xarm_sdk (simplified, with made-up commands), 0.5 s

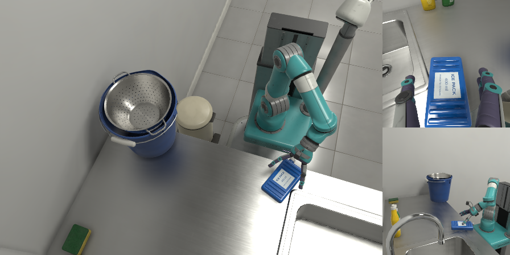R 405 104 987, 71 -30 -64, -39 -92 0, 106, tips 0 -64 122, 10 63 123, -10 63 123. Camera 837 -16 2074, -41 -22 -88, -34 94 -8
arm.set_servo_cartesian([405.4, 103.9, 987.4, 180.0, -50.1, -22.8])
arm.set_gripper_position(850)
arm.move_thumb(0.0, -64.0, 122.4)
arm.move_index(9.7, 62.9, 123.2)
arm.move_middle(-9.7, 62.6, 123.4)

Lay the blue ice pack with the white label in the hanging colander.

arm.set_servo_cartesian([405.2, 103.4, 970.4, 180.0, -50.1, -22.9])
arm.move_thumb(0.0, -64.2, 121.7)
arm.move_index(9.7, 62.4, 123.0)
arm.move_middle(-9.7, 62.5, 123.5)
